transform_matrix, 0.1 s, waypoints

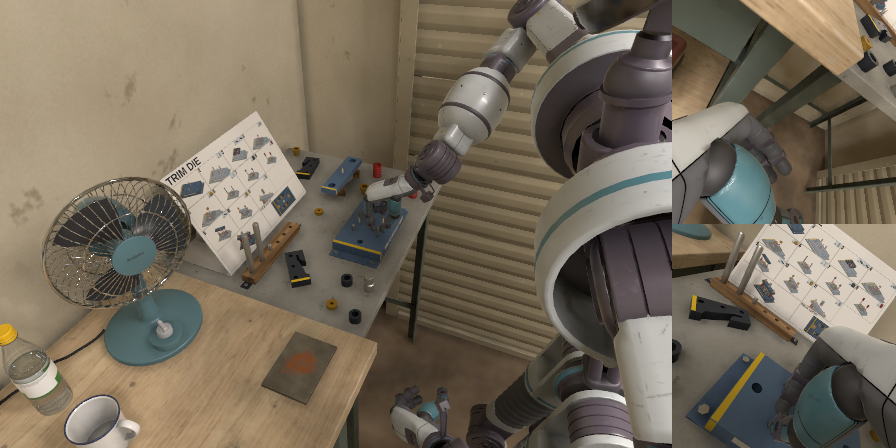R 424 -343 929, 10 0 -99, 99 -4 10, 0, tips 22 45 153, 25 70 156, 9 55 79. L 220 25 778, -20 -90 -39, -87 -2 49, 40, tips 21 -27 153, 30 -88 155, 6 -88 154. Base. Camera 211 596 1695, 26 -74 -62, -95 -31 -4
right matrix: 0.039 0.994 0.101 0.424 0.999 -0.039 0.003 -0.343 0.007 0.101 -0.995 0.929; gripper: 0.000; thumb: 0.022 0.045 0.153; index: 0.025 0.070 0.156; middle: 0.009 0.055 0.079
left matrix: 0.443 -0.874 -0.202 0.220 -0.443 -0.017 -0.897 0.025 0.780 0.486 -0.394 0.778; gripper: 0.040; thumb: 0.021 -0.027 0.153; index: 0.030 -0.088 0.155; middle: 0.006 -0.088 0.154
base: 0.000 0.000 0.000

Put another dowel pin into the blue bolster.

right matrix: 0.040 0.995 0.091 0.424 0.999 -0.040 0.003 -0.343 0.007 0.091 -0.996 0.928; thumb: 0.024 0.054 0.150; index: 0.026 0.059 0.152; middle: 0.009 0.054 0.079
left matrix: 0.442 -0.874 -0.201 0.220 -0.442 -0.017 -0.897 0.025 0.780 0.486 -0.394 0.778; gripper: 0.041; index: 0.030 -0.089 0.155
